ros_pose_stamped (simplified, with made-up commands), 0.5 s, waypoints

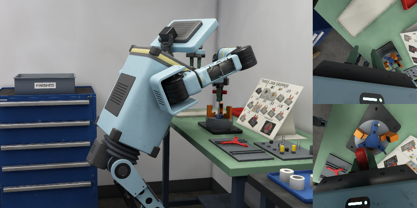R 430 15 173, 0 0 -100, 75 66 0, 17. L 455 359 306, 0 0 -100, 49 -87 0, 38. Base. Camera -629 -1768 487, 36 92 -17, 93 -36 1
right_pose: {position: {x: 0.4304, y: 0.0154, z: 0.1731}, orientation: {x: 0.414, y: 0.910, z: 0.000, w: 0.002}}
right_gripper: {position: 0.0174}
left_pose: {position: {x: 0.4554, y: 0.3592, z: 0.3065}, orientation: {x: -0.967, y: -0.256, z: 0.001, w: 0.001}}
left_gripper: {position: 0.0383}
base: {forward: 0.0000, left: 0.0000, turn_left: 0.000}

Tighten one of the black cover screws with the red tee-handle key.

right_pose: {position: {x: 0.4291, y: 0.0160, z: 0.1752}, orientation: {x: -0.009, y: 1.000, z: 0.001, w: 0.002}}
right_gripper: {position: 0.0000}
left_pose: {position: {x: 0.4553, y: 0.3591, z: 0.3065}, orientation: {x: -0.968, y: -0.252, z: 0.002, w: -0.001}}
base: {forward: -0.0004, left: 0.0004, turn_left: 0.000}
